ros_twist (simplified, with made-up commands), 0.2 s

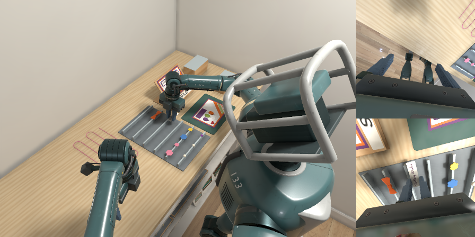R 431 -404 51, 2 4 -100, -95 31 -1, 19. L 403 111 229, 0 0 -100, 0 -100 0, 110. Base. Camera 173 421 920, 18 -68 -71, -96 -29 2

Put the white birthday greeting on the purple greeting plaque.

right_twist: {linear: {x: -0.162, y: -0.142, z: -0.008}, angular: {x: -0.04, y: 0.04, z: 0.03}}
right_gripper: {position: 0.014}
left_twist: {linear: {x: 0.000, y: 0.000, z: 0.000}, angular: {x: 0.00, y: 0.00, z: 0.00}}
left_gripper: {position: 0.110}
cmd_vel: {linear: {x: 0.000, y: 0.000}, angular: {z: 0.00}}
